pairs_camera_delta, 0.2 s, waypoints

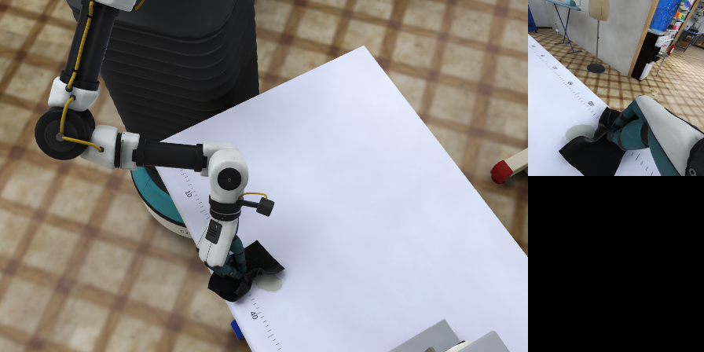R -52 193 1215, 34 62 71, -61 72 -33, 0, tips 16 38 126, 17 51 125, 6 45 63, -10 43 56, -22 42 51. Camera 1193, -2 -43 -90

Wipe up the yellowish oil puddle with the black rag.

position x=+20 y=+36 z=-18 rotation rx=+0.3 ry=-0.3 rz=+0.1 thumb thumb_x=+5 thumb_y=+43 thumb_z=-24 index index_x=+9 index_y=-39 index_z=-26 middle middle_x=+0 middle_y=+0 middle_z=+1 ring ring_x=+0 ring_y=+0 ring_z=+0 little little_x=+1 little_y=-1 little_z=+1
